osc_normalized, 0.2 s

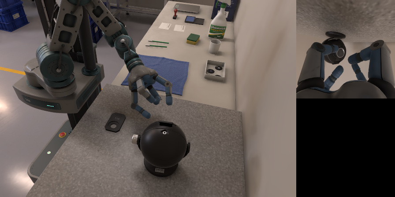R 183 543 100, 65 66 -39, -39 72 57, 63, tips 0 -41 157, 21 0 124, 0 41 157, -21 0 124. Camera 687 641 594, -72 -19 -66, -28 96 3

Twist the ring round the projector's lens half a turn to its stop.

[-0.043, -0.040, -0.005, 0.207, -0.005, 0.085, 0.21, 0.000, 0.000, 0.000, 0.000, 0.000, 0.000, 0.000, 0.000, 0.000, 0.000, 0.000, 0.000]
